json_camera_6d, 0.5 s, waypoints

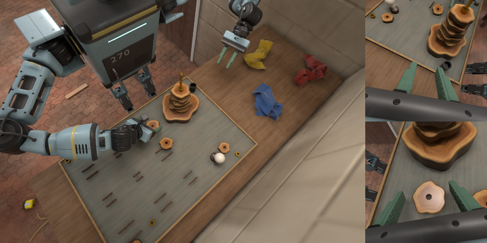R -145 10 794, 34 -25 90, 85 49 -18, 83. L 186 -263 774, -43 82 39, -83 -53 20, 36. Base. Camera 794, 4 -41 -91
{"right": {"position": [-0.145, 0.010, 0.794], "rotation": [0.397, -0.834, -0.384, 0.852, 0.491, -0.184], "gripper": 0.083}, "left": {"position": [0.186, -0.263, 0.774], "rotation": [-0.366, 0.235, -0.900, -0.827, -0.525, 0.199], "gripper": 0.036}, "base": [0.000, 0.000, 0.000]}

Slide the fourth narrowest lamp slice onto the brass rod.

{"right": {"position": [-0.144, 0.020, 0.822], "rotation": [0.398, -0.833, -0.384, 0.851, 0.492, -0.185], "gripper": 0.083}, "left": {"position": [0.185, -0.263, 0.773], "rotation": [-0.367, 0.236, -0.900, -0.823, -0.533, 0.196], "gripper": 0.036}, "base": [0.001, 0.000, 0.000]}
